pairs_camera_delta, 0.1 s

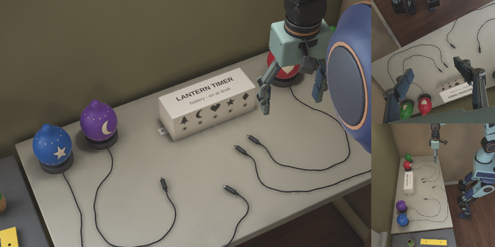R 209 -47 1170, 3 67 74, -96 22 -16, 99. Base. Camera 1133, -3 -67 -74

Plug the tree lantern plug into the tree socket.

position x=-15 y=+11 z=+46 rotation rx=+0.4 ry=-3.4 rz=-3.0 grip=-40 | base forward=+0 left=+0 turn_left=+0.0
